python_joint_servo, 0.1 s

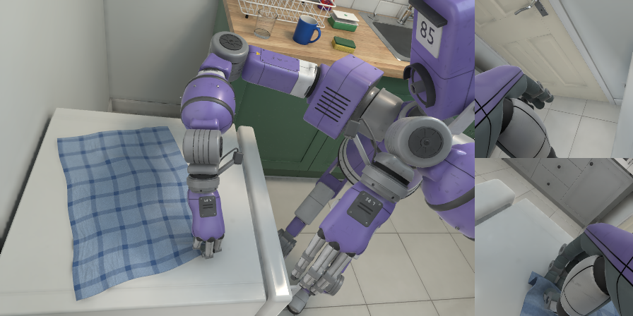R joints -49 116 75 102 105 -47 -23, 540 -221 863, 0 0 -100, 60 80 0, 4, tips 16 43 120, 23 62 123, 6 61 122, -10 40 63. L joints 143 17 -80 97 -106 97 -102, 531 -34 1069, 0 0 -100, -100 0 0, 96, tips 15 12 123, 21 -106 124, 4 -106 125, -13 -107 122. Torso joints 318. Camera 872 -68 1510, -64 -29 -71, -59 77 23
right.servo_j([-0.849, 2.017, 1.315, 1.777, 1.838, -0.815, -0.396])
right.gripper.move(0.004)
right.move_thumb(0.016, 0.043, 0.120)
right.move_index(0.023, 0.062, 0.123)
right.move_middle(0.006, 0.061, 0.122)
right.move_ring(-0.010, 0.040, 0.063)
left.servo_j([2.502, 0.295, -1.398, 1.696, -1.848, 1.685, -1.781])
left.gripper.move(0.096)
left.move_thumb(0.015, 0.012, 0.123)
left.move_index(0.021, -0.106, 0.124)
left.move_middle(0.004, -0.106, 0.125)
left.move_ring(-0.013, -0.107, 0.122)
torso.move(0.318)

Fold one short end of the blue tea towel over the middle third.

right.servo_j([-0.851, 2.010, 1.308, 1.781, 1.834, -0.818, -0.399])
right.gripper.move(0.000)
right.move_thumb(0.017, 0.049, 0.117)
right.move_index(0.022, 0.057, 0.123)
right.move_middle(0.006, 0.056, 0.121)
right.move_ring(-0.010, 0.040, 0.060)
left.servo_j([2.502, 0.293, -1.399, 1.694, -1.848, 1.685, -1.782])
